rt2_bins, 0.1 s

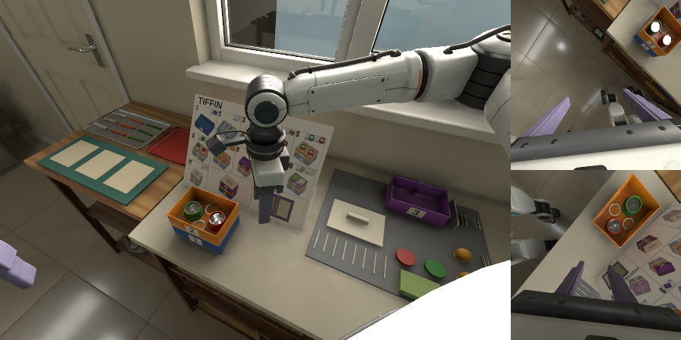R 430 -175 160, 1 1 -100, 96 -26 0, 57. L 362 251 295, 0 0 -100, 0 -100 0, 128. Base. Head -24 44. Camera 145 -33 583, 66 -29 -70, -41 -91 0

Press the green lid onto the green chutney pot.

0 117 113 128 128 129 130 142 128 128 128 128 128 128 0 128 128 128 128 128
